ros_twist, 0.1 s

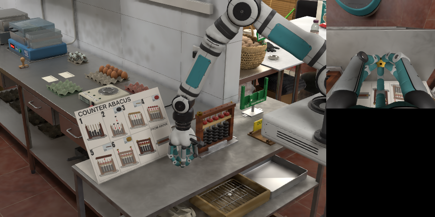R 485 269 100, 0 0 -100, 79 61 0, 18, tips 0 -17 145, 17 -5 145, 11 14 146, -10 14 145, -16 -6 145. Base. Camera -635 1212 987, 73 -55 -41, -61 -79 0

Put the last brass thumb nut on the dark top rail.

twist: {linear: {x: 0.045, y: -0.139, z: 0.154}, angular: {x: 0.01, y: -0.01, z: 0.73}}
gripper: {position: 0.003}
thumb: {thumb_x: 0.000, thumb_y: 0.000, thumb_z: 0.000}
index: {index_x: 0.000, index_y: 0.000, index_z: 0.000}
middle: {middle_x: 0.000, middle_y: 0.000, middle_z: 0.000}
ring: {ring_x: 0.000, ring_y: 0.000, ring_z: 0.000}
little: {little_x: 0.000, little_y: 0.000, little_z: 0.000}
cmd_vel: {linear: {x: 0.000, y: 0.000}, angular: {z: 0.00}}
